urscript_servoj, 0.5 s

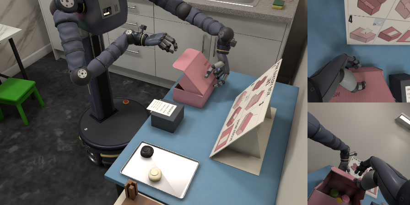R joints 40 23 -76 125 -33 -70 78, 484 62 218, 68 36 -64, 64 14 76, 13, tips 16 33 124, 24 60 125, 6 61 125, -10 40 66, -21 39 59. L joints 65 18 -54 44 75 -74 64, 686 108 101, -28 -76 -59, -63 -32 71, 48, tips 15 -15 124, 24 -78 126, 6 -78 125, -10 -40 66, -22 -39 59. Torso joints 680. Base. Camera 1228 -882 890, -53 56 -64, 75 67 -3
servoj([0.6956, 0.4011, -1.3321, 2.1856, -0.5833, -1.2198, 1.3615]) # right
rq_move(221) # right
set_thumb([0.016, 0.033, 0.124]) # right
set_index([0.024, 0.060, 0.125]) # right
set_middle([0.006, 0.061, 0.125]) # right
set_ring([-0.010, 0.040, 0.066]) # right
set_little([-0.021, 0.039, 0.059]) # right
servoj([1.1339, 0.3157, -0.9505, 0.7642, 1.3170, -1.2900, 1.1197]) # left
rq_move(128) # left
set_thumb([0.015, -0.015, 0.124]) # left
set_index([0.024, -0.078, 0.126]) # left
set_middle([0.006, -0.078, 0.125]) # left
set_ring([-0.010, -0.040, 0.066]) # left
set_little([-0.022, -0.039, 0.059]) # left
set_torso([0.680])
set_base([0.000, 0.000, 0.0000])

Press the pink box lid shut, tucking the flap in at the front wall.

servoj([0.6895, 0.3879, -1.3269, 2.0809, -0.6200, -1.1211, 1.4209]) # right
rq_move(253) # right
set_thumb([0.015, 0.042, 0.122]) # right
set_index([0.023, 0.053, 0.124]) # right
set_middle([0.006, 0.054, 0.123]) # right
set_ring([-0.010, 0.041, 0.065]) # right
set_little([-0.021, 0.039, 0.058]) # right
servoj([1.1172, 0.3402, -0.9456, 0.8159, 1.3146, -1.2909, 1.1601]) # left
set_thumb([0.015, -0.016, 0.124]) # left
set_base([0.000, 0.000, 0.0003])
